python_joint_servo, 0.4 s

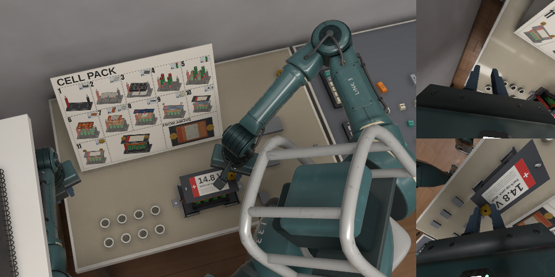R joints 95 30 -114 124 -99 69 -29, 326 -85 910, 1 1 -100, 83 56 1, 23. L joints 78 38 -84 68 82 -85 -162, 568 274 917, -1 0 -100, -20 -98 0, 26. Torso joints 432. Base. Camera 11 309 2144, 32 -31 -90, -67 -74 2
right.servo_j([1.657, 0.529, -1.985, 2.169, -1.733, 1.212, -0.508])
right.gripper.move(0.023)
left.servo_j([1.354, 0.666, -1.463, 1.192, 1.423, -1.489, -2.824])
left.gripper.move(0.026)
torso.move(0.432)
base.move(0.000, 0.000, 0.000)

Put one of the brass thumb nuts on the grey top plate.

right.servo_j([1.643, 0.529, -1.983, 2.164, -1.740, 1.216, -0.418])
right.gripper.move(0.017)
